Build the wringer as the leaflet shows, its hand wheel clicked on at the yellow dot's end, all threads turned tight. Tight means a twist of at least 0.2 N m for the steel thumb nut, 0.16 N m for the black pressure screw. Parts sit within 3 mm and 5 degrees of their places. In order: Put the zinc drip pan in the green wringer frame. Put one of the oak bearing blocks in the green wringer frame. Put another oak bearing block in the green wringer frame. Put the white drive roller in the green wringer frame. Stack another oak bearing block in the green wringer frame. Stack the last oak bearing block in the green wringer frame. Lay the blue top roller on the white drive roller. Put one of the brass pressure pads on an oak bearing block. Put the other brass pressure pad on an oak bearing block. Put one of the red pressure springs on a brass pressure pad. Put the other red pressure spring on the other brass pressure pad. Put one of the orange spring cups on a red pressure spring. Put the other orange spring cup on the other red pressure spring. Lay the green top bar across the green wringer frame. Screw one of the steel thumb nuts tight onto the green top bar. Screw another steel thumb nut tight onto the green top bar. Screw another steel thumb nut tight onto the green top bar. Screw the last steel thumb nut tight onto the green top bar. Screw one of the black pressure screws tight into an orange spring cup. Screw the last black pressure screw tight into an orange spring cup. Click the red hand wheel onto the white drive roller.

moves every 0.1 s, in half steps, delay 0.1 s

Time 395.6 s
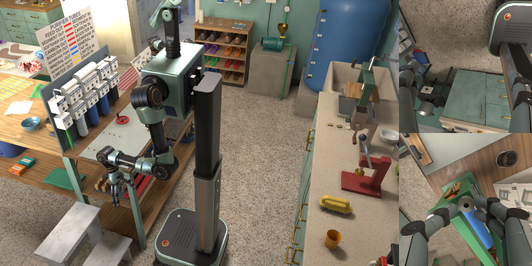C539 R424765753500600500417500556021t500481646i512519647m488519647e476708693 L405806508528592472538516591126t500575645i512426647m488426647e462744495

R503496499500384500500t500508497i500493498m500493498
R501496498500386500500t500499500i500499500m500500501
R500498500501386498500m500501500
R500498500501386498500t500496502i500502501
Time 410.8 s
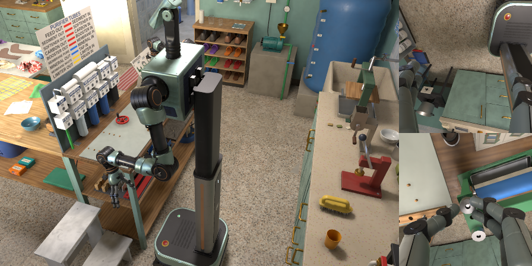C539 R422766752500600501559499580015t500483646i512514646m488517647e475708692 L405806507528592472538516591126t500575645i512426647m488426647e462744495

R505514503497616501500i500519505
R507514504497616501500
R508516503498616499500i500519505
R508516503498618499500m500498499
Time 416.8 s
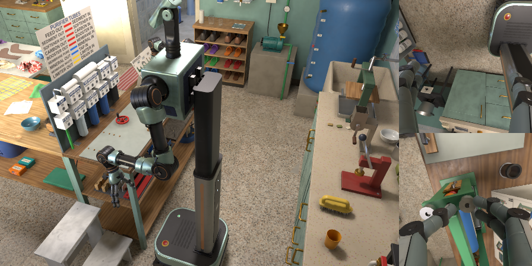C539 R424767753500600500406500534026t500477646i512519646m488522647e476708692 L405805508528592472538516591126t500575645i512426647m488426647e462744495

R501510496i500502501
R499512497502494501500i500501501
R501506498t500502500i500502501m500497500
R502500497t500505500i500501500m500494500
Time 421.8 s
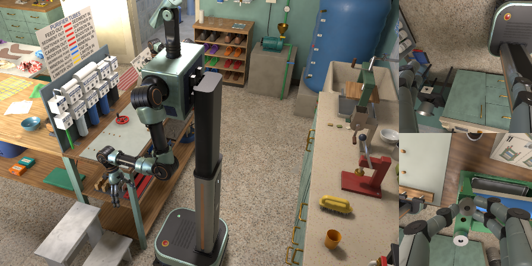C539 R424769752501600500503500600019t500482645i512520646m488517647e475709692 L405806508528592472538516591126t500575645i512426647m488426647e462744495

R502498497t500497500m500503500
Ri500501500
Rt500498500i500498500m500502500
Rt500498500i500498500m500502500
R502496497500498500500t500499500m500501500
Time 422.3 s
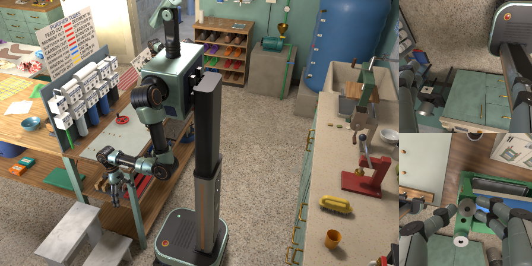C539 R424769752500600500503500600026t500478645i512522646m488521647e475709692 L405806508528592472538516591126t500575645i512426647m488426647e462744495

R501488498500468500500
R500478500500428500500
R502480501500408500500
R503488499500402500500
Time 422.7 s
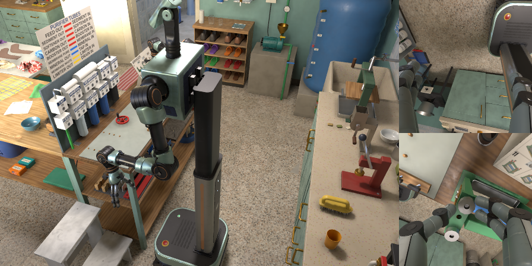C539 R423767753500600500469500595027t500478646i512522646m488522647e475708692 L405806508528592472538516591126t500575645i512426647m488426647e462744495

R504496498500404500500
R504498498500400500500
R504498498500402500500
R501498498500404500500
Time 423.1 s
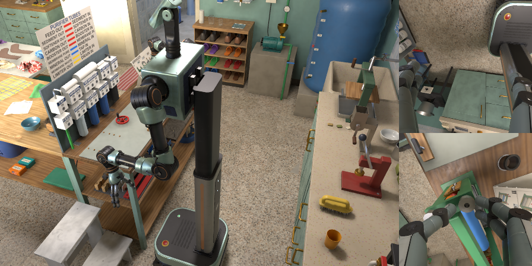C539 R424766753500600500413500550027t500478646i512522646m488522647e476708692 L405806508528592472538516591126t500575645i512426647m488426647e462744495

R501502498500434500500
R502510497
R502510497
R502506497500500500500t500503500i500499501m500496500
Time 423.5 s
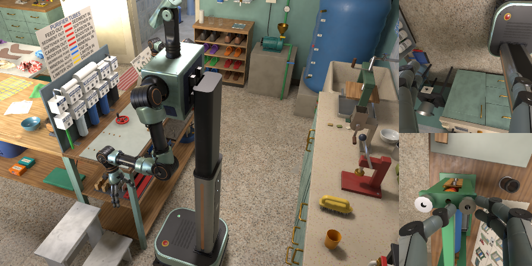C539 R424768753500600500401500514027t500478646i512522646m488521647e476708692 L405806508528592472538516591126t500575645i512426647m488426647e462744495

Rt500505500i500496501m500494500
Rt500505500
Rt500505500i500495500m500499499
Rt500503499i500497499m500496498
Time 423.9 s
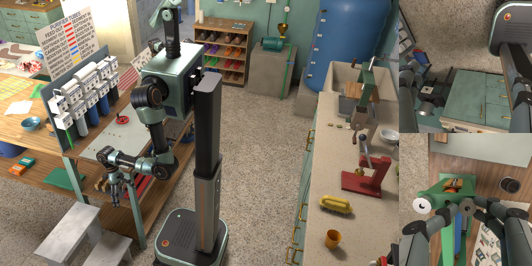C539 R424769753500600500401500514020t500482646i512519647m488519647e475708692 L405806508528592472538516591126t500575645i512426647m488426647e462744495

Rt500515494i500488496m500486495
Rt500525487i500479491m500477491
Rt500522489i500481492m500480492
Rt500522489i500481492
Rt500522489m500481492
Rt500524488i500479492m500479492
Rt500527486i500477490m500477490
Rt500529484i500475489m500475489
Rt500530483
R501496496500514500500
R502496494500530500500t500529483i500474488
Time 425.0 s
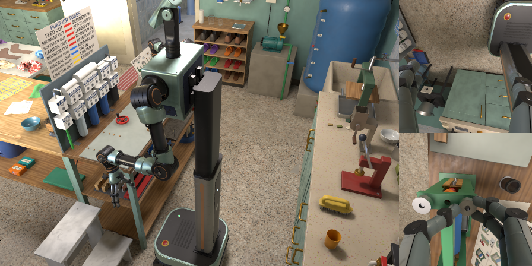C539 R424769753500600500401500515015t500484645i512518646m488515646e476708692 L405806508528592472538516591126t500575645i512426647m488426647e462744495

R500494493500538500500
R501494496500538500500
R501494496502538501500
R502494497503540499500
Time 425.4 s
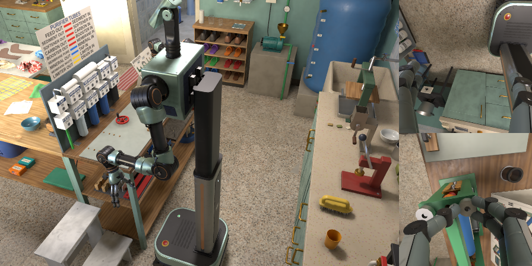C539 R424769753500600500409500541014t500484644i512516646m488515646e475709692 L405806508528592472538516591126t500575645i512426647m488426647e462744495

R501496498500540500500i500478490
R503496499500540500500
R503494499500532500500
R503494499500522500500m500474488
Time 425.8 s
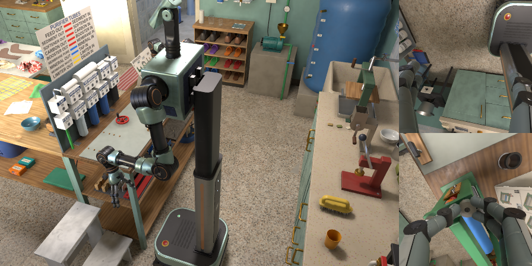C539 R424769752500600500424500564014t500485644i512515646m488516647e476709692 L405806507528592472538516591126t500575645i512426647m488426647e462744495

R501498498500494500500
hold
hold
hold
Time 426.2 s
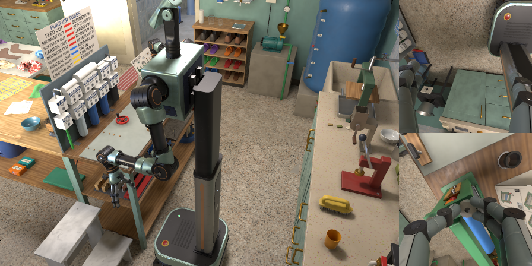C539 R424769752500600500423500564014t500485644i512515646m488516647e475709692 L405806508528592472538516591126t500575645i512426647m488426647e462744495

hold
Rt500520491i500486494m500482493
Rt500505498i500497499m500496499
Rt500499500i500501500m500501500
Rt500498500i500502500m500502500
Rt500497500i500503500m500503500
hold
Ri500502500
hold
Rt500501500
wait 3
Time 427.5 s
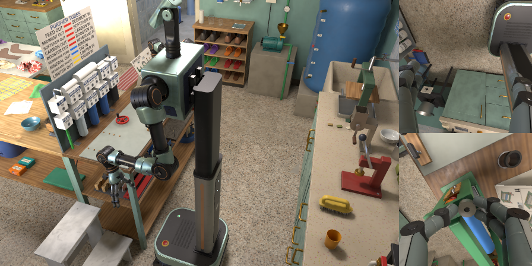C539 R424769753500600500423500564022t500481645i512519646m488521647e475709692 L405806508528592472538516591126t500575645i512426647m488426647e462744495

hold
R502496494
hold
Rm500501500
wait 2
R501478498t500499500i500501500m500501500
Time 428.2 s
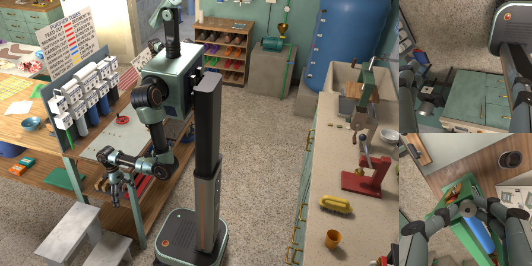C539 R424769752500600500423500564022t500481645i512519646m488521647e476709692 L405806508528592472538516591126t500575645i512426647m488426647e462744495

R502460494502498501500
R503462471508492503500t500498500
R504474443511484505500t500498500i500501500
R504498418509482504500t500497500i500501500
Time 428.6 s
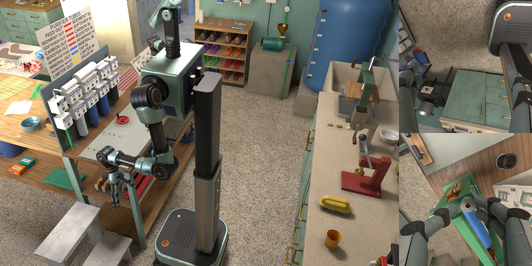C539 R423763750499600503422498562024t500480645i512520646m488522647e481709693 L405806508529592472538516591126t500575645i512426647m488426647e462744495

R504524404507482500500m500500499
R504546400507484497500i500501500
R502554403505484496500
R504560404502484497500t500500501
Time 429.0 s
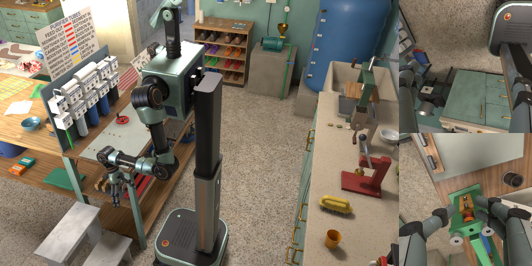C539 R424768732498600510414494551027t500477645i512521646m488522647e496712690 L405805507528592472538516591126t500575645i512426647m488426647e462744495

R509564410502486497500
R514564413503486495500
R517564413505486496500
R516562419504486498500
